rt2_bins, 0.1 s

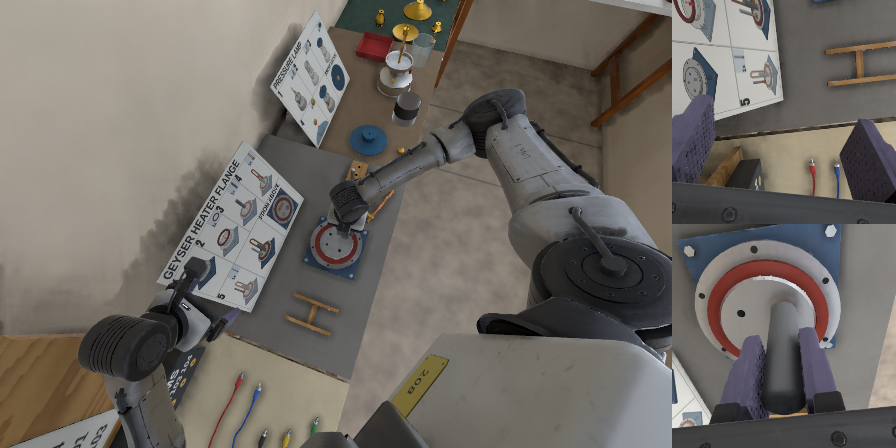R 371 -249 968, 0 -1 -100, -87 -49 0, 24. L 407 104 1144, 17 -41 -90, -98 -16 -11, 94. Base. Head -44 69. Camera 200 -39 1684, 26 -25 -93, -70 -71 0

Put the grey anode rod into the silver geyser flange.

0 128 128 127 129 129 87 255 128 128 128 128 128 128 0 128 128 128 128 128
